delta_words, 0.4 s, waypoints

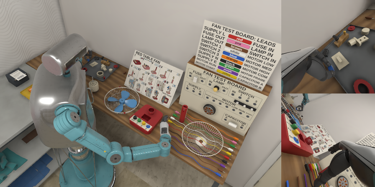R 191 1189 880, 30 70 64, -11 -65 76, 96, tips 15 -12 123, 21 106 124, 4 106 125. L -435 1232 1633, -3 95 -31, -65 -25 -72, 7, tips 15 -30 124, 16 -61 125, 6 -44 65. Base. Camera 1281, 2 71 70, 100 -2 0

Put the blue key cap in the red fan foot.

R right 0t500500500i500500500 L right 4 up 74 near 14 tipaway 1 ccw 3 tipleft 5 close 7t501489497i502509497m500499497
